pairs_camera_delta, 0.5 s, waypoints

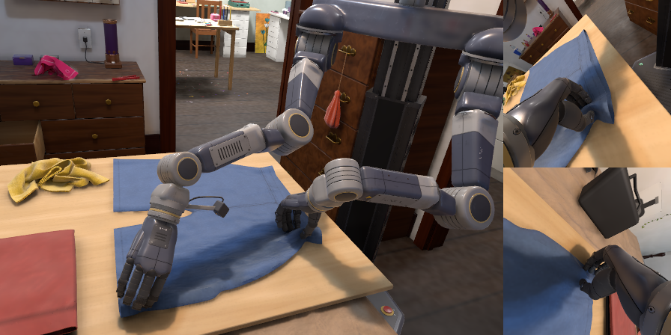R -196 232 696, -42 84 34, 14 43 -89, 20, tips 16 34 122, 21 67 124, 4 70 124, -13 71 122, -28 73 109. L 117 155 910, -10 88 46, 45 45 -77, 17, tips 16 -35 122, 21 -65 124, 4 -69 124, -12 -72 122, -28 -74 110. Base. Camera 568, 9 -88 -46

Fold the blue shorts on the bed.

R: position x=-1 y=+2 z=+6 rotation rx=+0.2 ry=+0.0 rz=-0.1 grip=+4 thumb thumb_x=+0 thumb_y=-1 thumb_z=+1 index index_x=+0 index_y=+0 index_z=+0 middle middle_x=+0 middle_y=-1 middle_z=+0 ring ring_x=+0 ring_y=-5 ring_z=+0 little little_x=+0 little_y=-5 little_z=+0 | L: position x=-2 y=+1 z=+4 rotation rx=-0.1 ry=+0.2 rz=-0.2 grip=+17 thumb thumb_x=-1 thumb_y=+14 thumb_z=+3 index index_x=+0 index_y=-5 index_z=+2 middle middle_x=+0 middle_y=+1 middle_z=+2 ring ring_x=-1 ring_y=+3 ring_z=+0 little little_x=+0 little_y=+3 little_z=+0 | base forward=+0 left=+0 turn_left=+0.0
